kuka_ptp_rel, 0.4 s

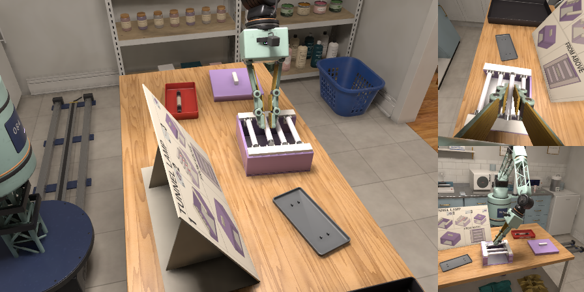R joints 8 51 88 -44 50 -60, 877 -296 113, -6 -52 -85, -99 11 0, 14. Torso joints 160. Camera 565 -1068 697, 17 75 -64, 97 -23 -1

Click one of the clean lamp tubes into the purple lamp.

PTP_REL {A1 0.05, A2 0.55, A3 0.00, A4 -0.88, A5 -0.07, A6 0.79}
GRIP(0.0)
